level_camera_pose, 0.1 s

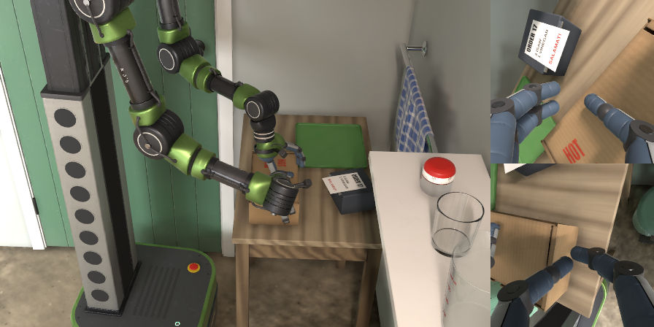R 117 1235 1396, 20 88 44, 23 39 -89, 11, tips 0 -8 145, 12 7 147, -12 34 147. L 148 1223 1551, 65 75 9, -65 61 -45, 26, tips 0 22 146, 12 -21 146, -12 -21 146. Base. Camera 1357, 0 61 79, 100 0 0
R529809599520588544523539411011t500500500i500500500m500500500 L537806638565575509435561455026t500500500i500500500m500500500 B500500500

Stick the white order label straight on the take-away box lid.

R527809599507590543509542410002t500503500i500497500m500497500 L546806635569570516434571473026m500499500
